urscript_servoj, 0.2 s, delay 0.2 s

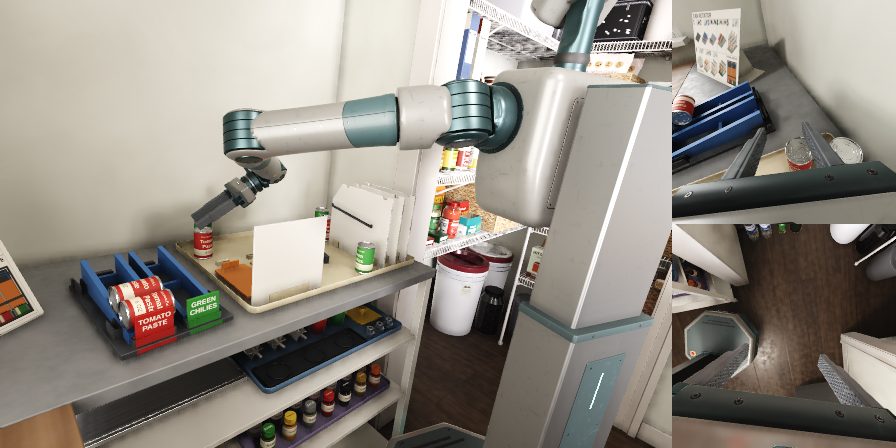R joints 21 109 -54 139 -102 56 -139, 278 -498 143, 0 0 -100, 0 -100 0, 128. L joints 69 61 -91 88 -144 104 -53, 568 679 126, -7 81 -58, 100 9 1, 66. Torso joints 765. Base. Camera -527 752 467, 87 -40 -29, -39 -92 10
servoj([0.3646, 1.9086, -0.9373, 2.4289, -1.7840, 0.9747, -2.4326]) # right
rq_move(0) # right
servoj([1.2065, 1.0586, -1.5897, 1.5438, -2.5164, 1.8142, -0.9190]) # left
rq_move(123) # left
set_torso([0.765])
set_base([0.000, 0.000, 0.0000])

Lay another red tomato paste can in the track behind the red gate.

servoj([0.3650, 1.9105, -0.9393, 2.4301, -1.7845, 0.9724, -2.4326]) # right
servoj([1.2062, 0.9871, -1.5949, 1.4561, -2.5301, 1.7911, -0.9397]) # left
set_base([0.000, 0.000, -0.0004])
